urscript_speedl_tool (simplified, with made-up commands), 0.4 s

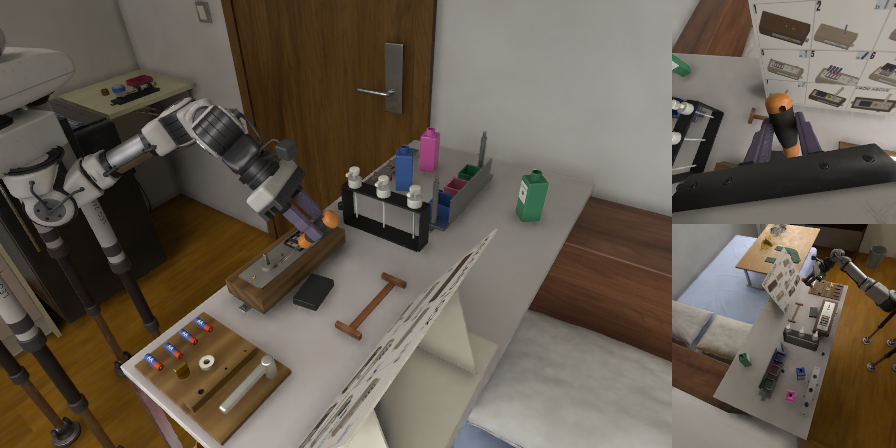R -63 444 607, 64 74 -19, -28 0 -96, 31. Base. Camera 679, -4 59 81, 100 7 0

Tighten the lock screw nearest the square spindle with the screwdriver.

speedl(in_tool([-0.060, 0.000, 0.067, 0.00, 0.00, 0.00]), a=5)
rq_move(253)
set_base([0.000, 0.000, 0.000])
